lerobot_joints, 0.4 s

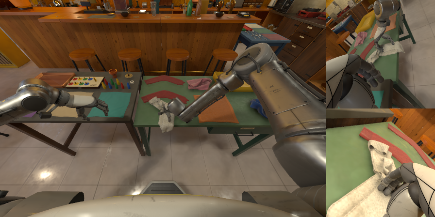R joints 90 32 -128 108 24 -47 125, 592 -30 821, -6 -1 -100, 98 21 -6, 69, tips 12 8 134, 25 94 135, 6 93 135, -12 94 131. L joints 6 83 -8 134 93 -57 -16, 461 343 1000, 0 0 -100, -50 87 0, 69, tips 12 -8 134, 25 -94 135, 7 -93 135, -11 -94 131. Torso joints 762. Base. Head 0 50. Camera 131 2 1456, 64 0 -77, 0 -100 0
{"right_j1.pos": 89.7, "right_j2.pos": 31.7, "right_j3.pos": -127.8, "right_j4.pos": 107.5, "right_j5.pos": 24.2, "right_j6.pos": -47.5, "right_j7.pos": 125.0, "right_grip.pos": 67, "right_thumb_x.pos": 11.6, "right_thumb_y.pos": 8.2, "right_thumb_z.pos": 134.0, "right_index_x.pos": 24.6, "right_index_y.pos": 94.1, "right_index_z.pos": 135.3, "right_middle_x.pos": 6.5, "right_middle_y.pos": 93.5, "right_middle_z.pos": 135.3, "right_ring_x.pos": -11.6, "right_ring_y.pos": 94.0, "right_ring_z.pos": 131.4, "left_j1.pos": 6.2, "left_j2.pos": 82.9, "left_j3.pos": -8.5, "left_j4.pos": 134.1, "left_j5.pos": 92.6, "left_j6.pos": -57.2, "left_j7.pos": -16.3, "left_grip.pos": 67, "left_thumb_x.pos": 11.6, "left_thumb_y.pos": -8.1, "left_thumb_z.pos": 134.1, "left_index_x.pos": 25.0, "left_index_y.pos": -93.7, "left_index_z.pos": 135.5, "left_middle_x.pos": 6.6, "left_middle_y.pos": -93.4, "left_middle_z.pos": 135.4, "left_ring_x.pos": -11.5, "left_ring_y.pos": -94.2, "left_ring_z.pos": 131.4, "t1.pos": 762.1, "forward.pos": 0.0, "left.pos": 0.0, "turn_left.pos": 0.0, "pan.pos": -0.1, "tilt.pos": 49.9}

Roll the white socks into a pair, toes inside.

{"right_j1.pos": 91.0, "right_j2.pos": 33.7, "right_j3.pos": -126.8, "right_j4.pos": 112.7, "right_j5.pos": 22.4, "right_j6.pos": -52.5, "right_j7.pos": 126.8, "right_grip.pos": 70, "right_thumb_x.pos": 11.6, "right_thumb_y.pos": 7.2, "right_thumb_z.pos": 134.0, "right_index_x.pos": 24.9, "right_index_y.pos": 95.9, "right_index_z.pos": 135.5, "right_middle_x.pos": 6.6, "right_middle_y.pos": 96.8, "right_middle_z.pos": 135.1, "right_ring_x.pos": -11.6, "right_ring_y.pos": 96.0, "right_ring_z.pos": 131.4, "left_j1.pos": 6.0, "left_j2.pos": 83.0, "left_j3.pos": -8.3, "left_j4.pos": 134.3, "left_j5.pos": 92.6, "left_j6.pos": -57.0, "left_j7.pos": -16.2, "left_grip.pos": 67, "left_thumb_x.pos": 11.4, "left_thumb_y.pos": -7.7, "left_thumb_z.pos": 134.0, "left_index_x.pos": 25.0, "left_index_y.pos": -94.1, "left_index_z.pos": 135.5, "left_middle_x.pos": 6.5, "left_middle_y.pos": -93.3, "left_middle_z.pos": 135.5, "left_ring_x.pos": -11.4, "left_ring_y.pos": -94.7, "left_ring_z.pos": 131.3, "t1.pos": 762.0, "forward.pos": -0.1, "left.pos": 0.0, "turn_left.pos": 0.0, "pan.pos": -0.1, "tilt.pos": 49.9}
